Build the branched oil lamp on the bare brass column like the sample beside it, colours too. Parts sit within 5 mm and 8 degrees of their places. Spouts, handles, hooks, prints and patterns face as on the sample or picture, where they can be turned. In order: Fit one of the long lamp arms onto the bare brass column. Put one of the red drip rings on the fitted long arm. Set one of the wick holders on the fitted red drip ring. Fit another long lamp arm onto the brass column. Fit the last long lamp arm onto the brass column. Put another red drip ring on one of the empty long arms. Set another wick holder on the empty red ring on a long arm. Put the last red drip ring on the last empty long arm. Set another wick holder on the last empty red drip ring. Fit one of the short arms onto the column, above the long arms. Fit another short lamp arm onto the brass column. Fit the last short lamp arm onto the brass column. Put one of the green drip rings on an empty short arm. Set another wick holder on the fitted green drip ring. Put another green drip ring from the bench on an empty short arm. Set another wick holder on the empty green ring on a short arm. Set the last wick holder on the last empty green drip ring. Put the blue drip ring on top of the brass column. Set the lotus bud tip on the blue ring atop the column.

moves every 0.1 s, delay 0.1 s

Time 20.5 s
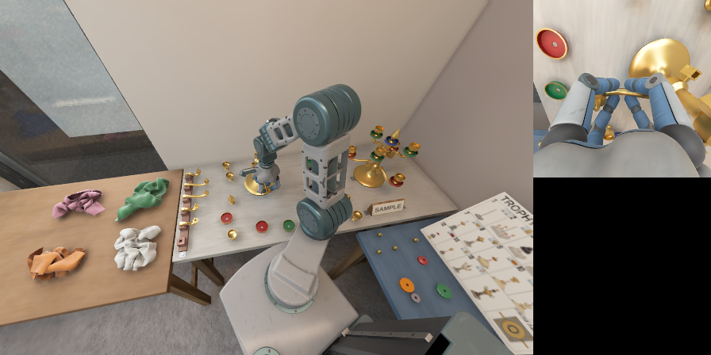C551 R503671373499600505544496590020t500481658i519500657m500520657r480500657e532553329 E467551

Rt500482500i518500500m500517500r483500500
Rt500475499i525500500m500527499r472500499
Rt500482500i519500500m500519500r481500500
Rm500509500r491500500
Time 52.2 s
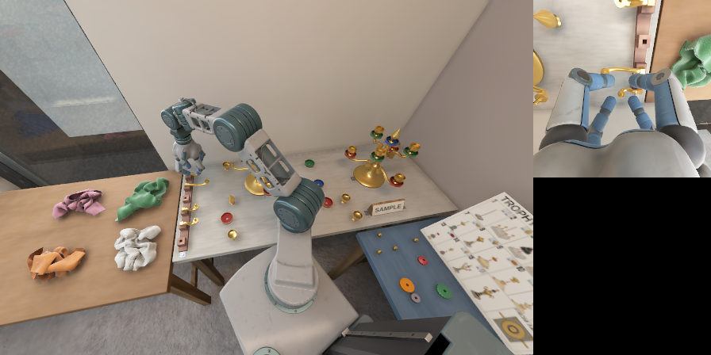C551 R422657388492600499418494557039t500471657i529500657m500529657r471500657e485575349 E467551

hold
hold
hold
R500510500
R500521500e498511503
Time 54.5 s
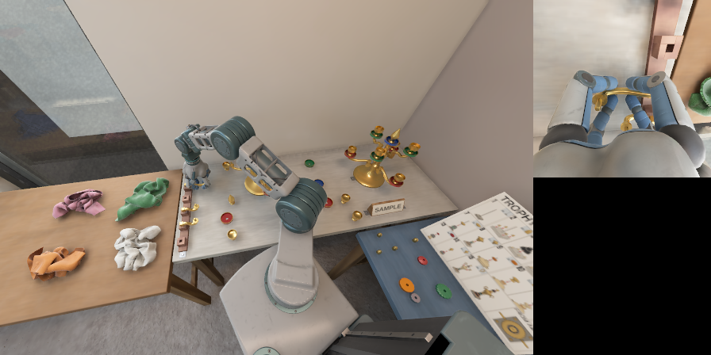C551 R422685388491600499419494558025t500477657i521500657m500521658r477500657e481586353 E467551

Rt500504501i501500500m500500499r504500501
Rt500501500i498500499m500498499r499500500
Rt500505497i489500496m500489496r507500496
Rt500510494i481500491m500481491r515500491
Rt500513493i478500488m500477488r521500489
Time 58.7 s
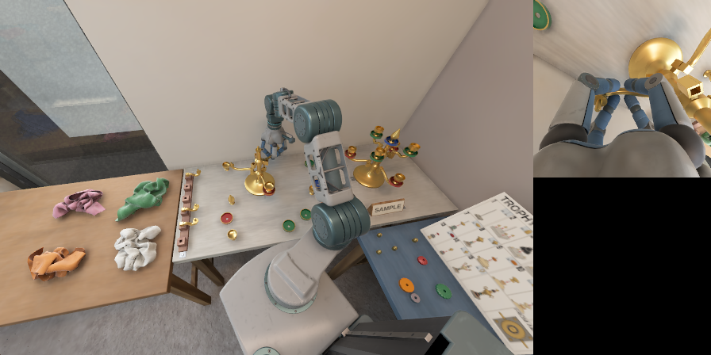C551 R512661415498600498400498494017t500482656i518500657m500518657r481500656e535572352 E467551

R500512500i480502489m501478488r518502490
R499508502500500501500i480502489m501478488r518502490
R499503501i480502489m501479488r518502490
R500502499i480502489m501479488r518502490
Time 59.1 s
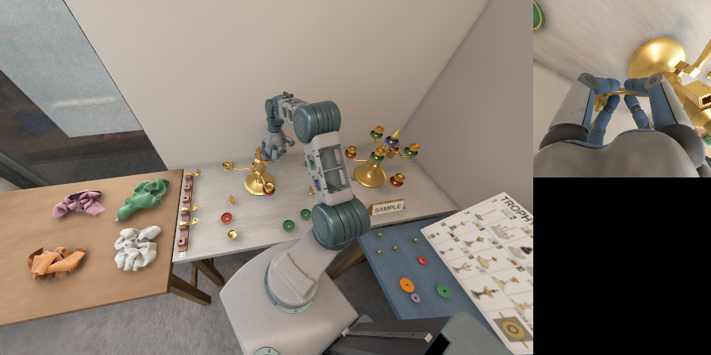C551 R512665416497600498400497494017t500482656i518500657m500518657r481500656e536574353 E467551

R501503498i480502489m501479488r518502490
R499505500i480502489m501479488r518502490
R499506500499500500500i480502489m501479488r518502490
R500507500i480502489m501479488r518502490
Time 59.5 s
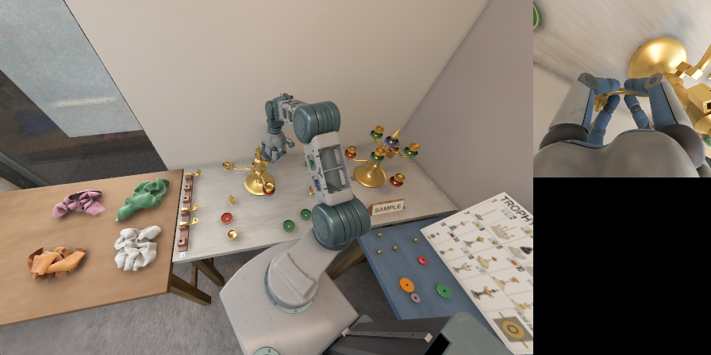C551 R511667415497600498400497494017t500482656i518500657m500518657r482500656e535574354 E467551

R500507500499500501500i480502489m501479488r518502490
R500507500499500501500i480502489m501479488r518502490
R500505500499499501500i480502489m501479488r518502490
R500502500i480502489m501479488r518502490
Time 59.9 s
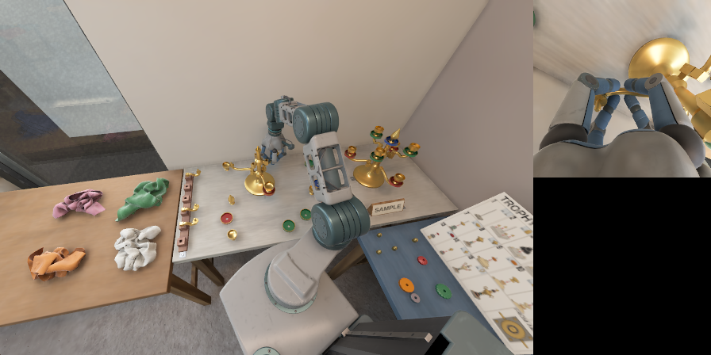C551 R511670415496600496400496494017t500482656i518500657m500518657r482500656e535576355 E467551

Ri480502489m501479489r518502491
Ri480502489m501479489r518502491
Ri480502489m501479488r518502490
Ri480502489m501479488r518502490
Ri480502489m501479488r518502490
Ri480502489m501479488r518502490
R500500500t500507497i487501494m501487494r511501495
Rt500501499i498500499m500498499r502500499
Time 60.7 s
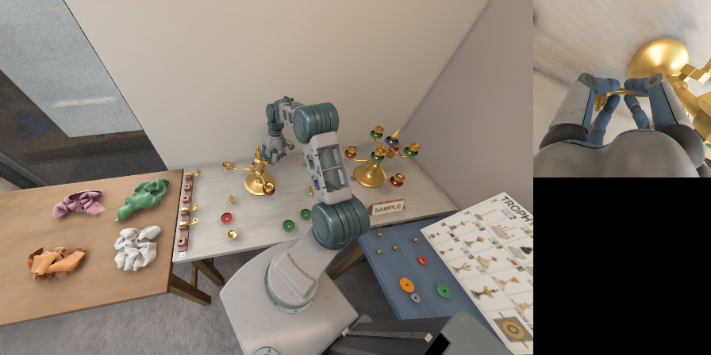C551 R512671415496600496400496493017t500482656i518500657m500518657r482500656e536576356 E467551

Rt500498500i502500500m500502500r498500500
R500500499t500497500i504500500m500504500r497500500
Rt500492500i509500500m500509500r492500500
R500500500t500479500i522500499m500522499r478500500
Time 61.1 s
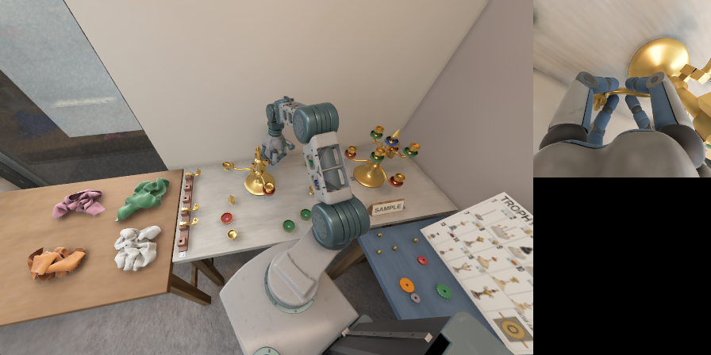C551 R512671415496600496400496493024t500479657i522500657m500522658r478500657e536576356 E467551

Rt500477500i523500500m500523499r476500500
Rt500485500i516500500m500516500r484500500
Ri507500500m500506500r494500500
hold
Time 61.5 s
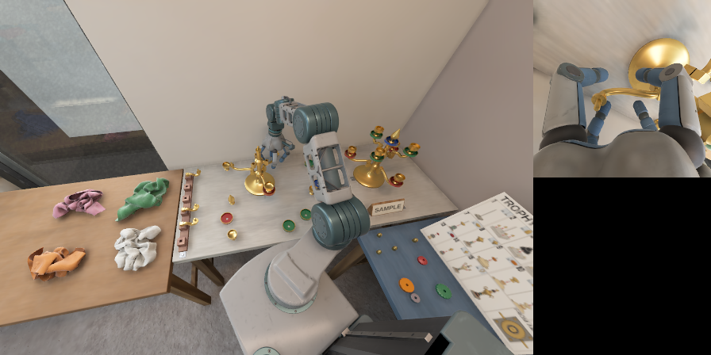C551 R512671415496600496400496493069t500456657i544500657m500544657r456500657e536576356 E467551

R500497500
R500489500
R501478499500501500500
R504466496500502500500
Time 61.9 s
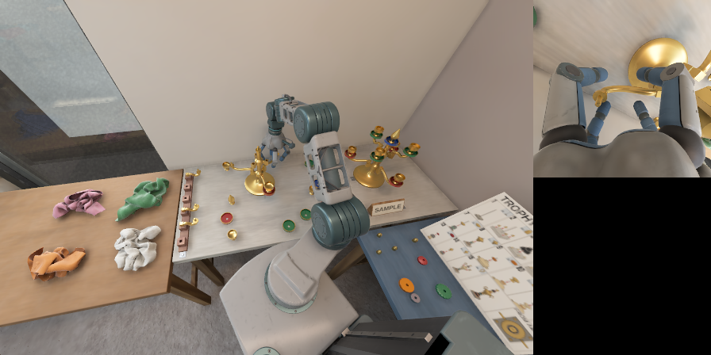C551 R512668415496600496400496493070t500456657i545500657m500544657r456500657e536575355 E467551

R511462491500504499500
R523467482501505499500
R535478473501506499500
R545491466501507498500e527484461
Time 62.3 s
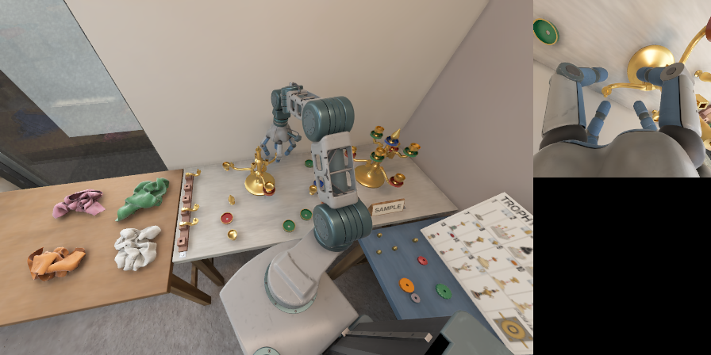C551 R519653410497600498400497499070t500456657i545500657m500544657r456500657e540568347 E467551

R549503462501509498500
R549510461500510498500
R549514462500510499500
R549517462500509499500
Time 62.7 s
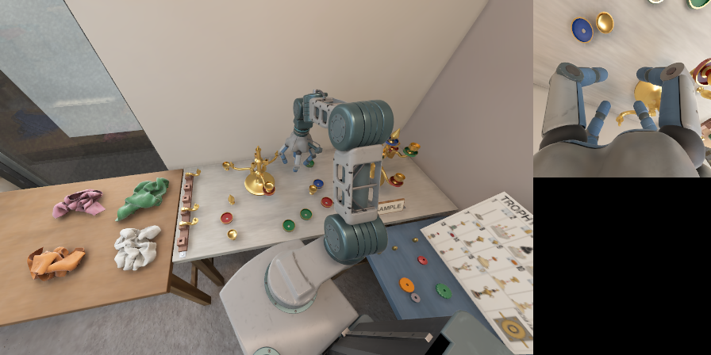C551 R539655394499600500401499512070t500456657i545500657m500544657r456500657e551561331 E467551

R549519462500509499500
R548519462500509499500
R547520464500509499500
R545520466500507500500
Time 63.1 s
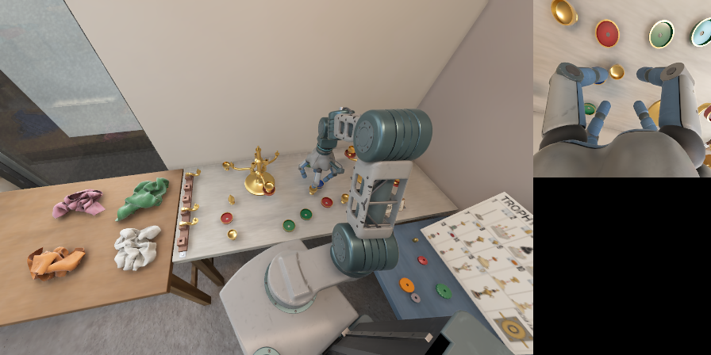C551 R560663378500600500403500526070t500456657i545500657m500544657r456500657e560558319 E467551

R538519470499506500500e516503485
R527516479499504500500
R516513488500502499500
R506509495
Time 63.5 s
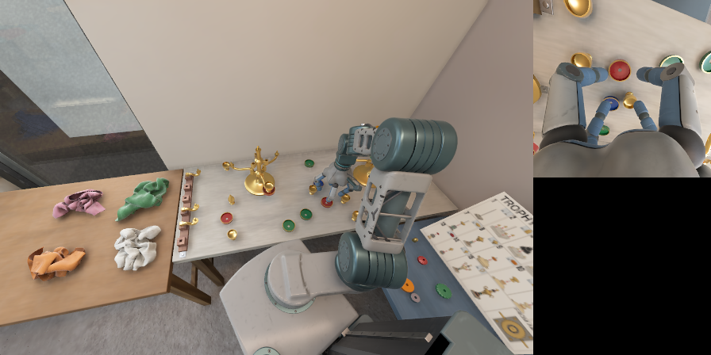C551 R574671367499600500406500533070t500456657i545500657m500544657r456500657e566558312 E467551

R501505499
R500502500
hold
hold
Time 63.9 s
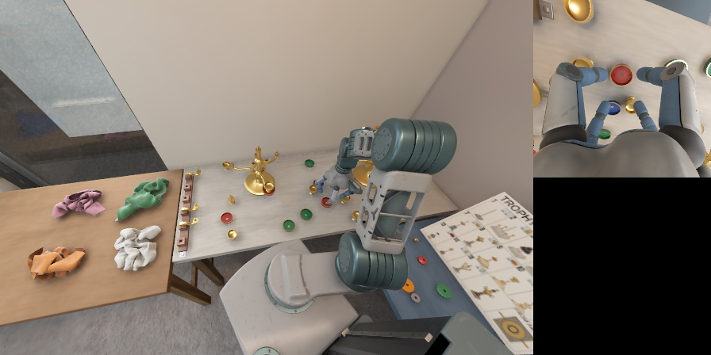C551 R575673366500600500406500533070t500456657i545500657m500544657r456500657e567559313 E467551

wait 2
R500510500
R500520501
R500531501
R500536501
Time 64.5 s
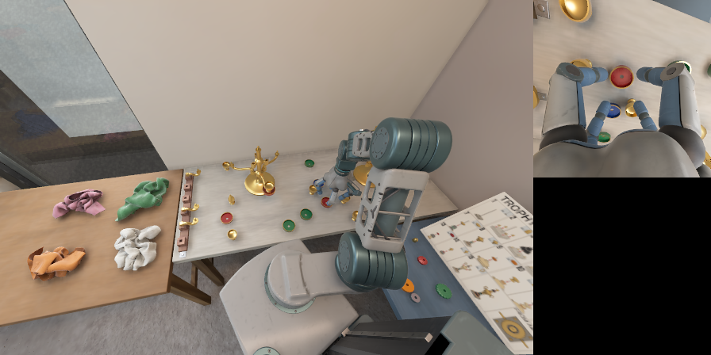C551 R575677366500600500406500533070t500456657i545500657m500544657r456500657e568560316 E467551

R500531500
R500520500
R500509500
hold
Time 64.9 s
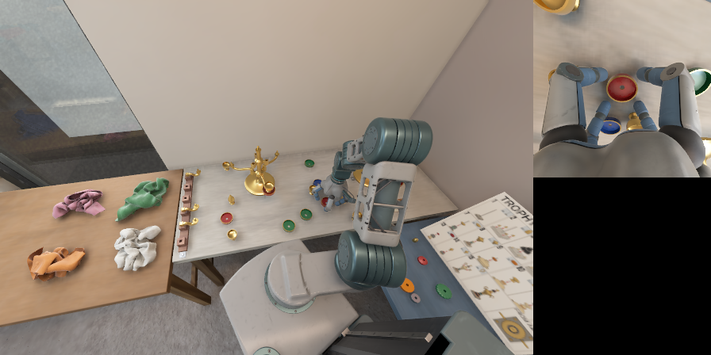C551 R575690366500600500406500533070t500456657i545500657m500544657r456500657e569566324 E467551

R500500500
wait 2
Rt500504500i495500500m500496500r504500500
hold
Rm500496500r504500500
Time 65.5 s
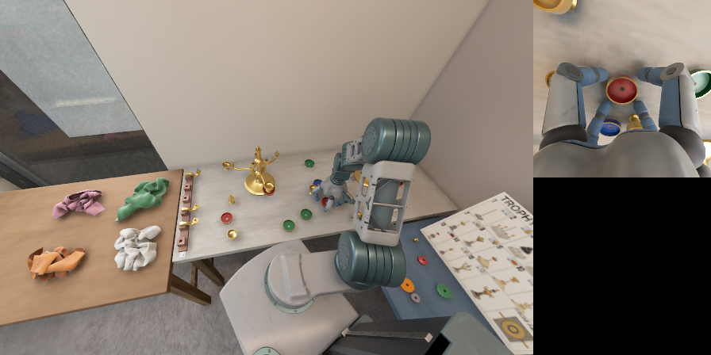C551 R575690366500600500406500533068t500457657i544500657m500543657r457500657e569566324 E467551

Rt500504500i496500500m500496500r504500500
Ri496500500m500496500r504500500
Rt500503500i496500500m500496500r504500500
Rt500503500i496500500m500496500r504500500
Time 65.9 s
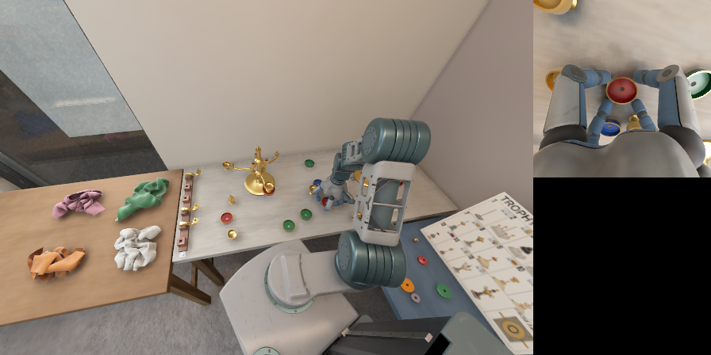C551 R575690366500600500406500533057t500462657i538500657m500538657r462500657e569566324 E467551

Rt500503500i496500500m500496500r504500500
Rt500503500i501500500m500499500r499500500
Rt500501500i496500499m500496499r504500499
Rt500506498i488500496m500489496r511500496
Rt500510496i481500493m500482493r518500493
R500498500t500511496m500482493
R500491500r517500494
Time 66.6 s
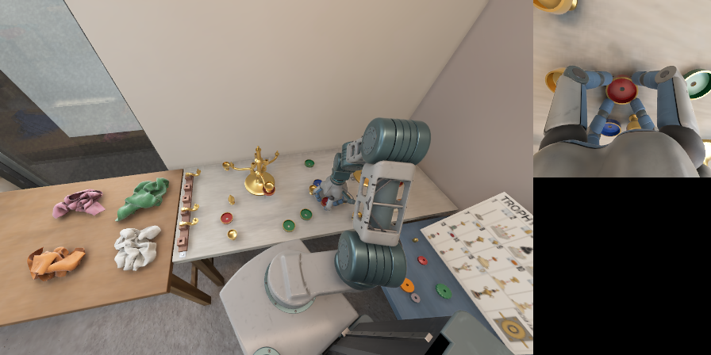C551 R575690366500600500406500533050t500465657i534500657m500534657r466500657e569566324 E467551

R498481502t500509497
R489467510e493490485
R479458520500499500500
R468457530
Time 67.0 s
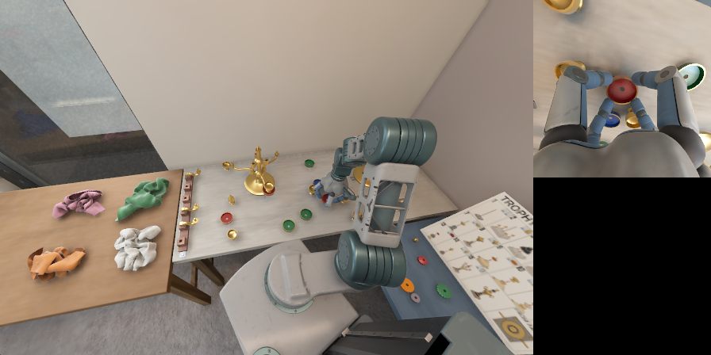C551 R573682368500600500406500533050t500466656i534500657m500534657r466500656e567563320 E467551

R461462538500498501500
R457467542499498501500
R455471543499498500500
R454474544500498500500
